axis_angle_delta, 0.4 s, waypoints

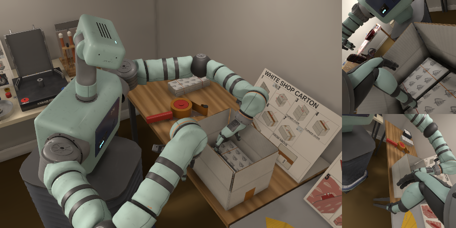R 422 -119 293, 0 -21 -98, 0 98 -21, 53, tips 13 6 104, 18 72 105, 4 72 105. L 519 137 178, 6 6 -100, 70 71 8, 81, tips 13 12 103, 18 -91 103, 4 -92 104. Base. Camera 541 -703 997, -21 74 -64, 96 27 0

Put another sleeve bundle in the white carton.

right position: 0.0 -0.1 0.0; gripper: 5.3; thumb: 0.0 0.1 0.0; index: 0.0 0.1 0.0; middle: 0.0 0.0 0.0
left position: -0.8 4.8 7.5; rotation: 0.30 -0.30 0.91 6.3; thumb: 0.0 0.0 0.0; index: 0.0 0.0 0.0; middle: 0.0 0.1 0.0
base: 0.0 0.0 0.0
